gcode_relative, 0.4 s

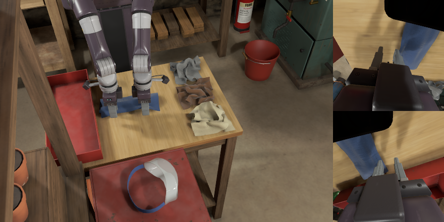R 590 -92 846, 6 -1 -100, 98 -17 6, 32. L 612 36 847, 7 -2 -100, -98 17 -7, 32. Base. Camera 1568 -89 1874, -66 15 -74, 25 97 -3

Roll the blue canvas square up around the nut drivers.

T1 G91 G1 X10.5 Y-2.1 Z-1.2 A-0.2 B-1.6 C0.0 S32.2
T2 G91 G1 X10.8 Y-2.2 Z-0.9 A0.0 B-1.5 C0.0 S31.9
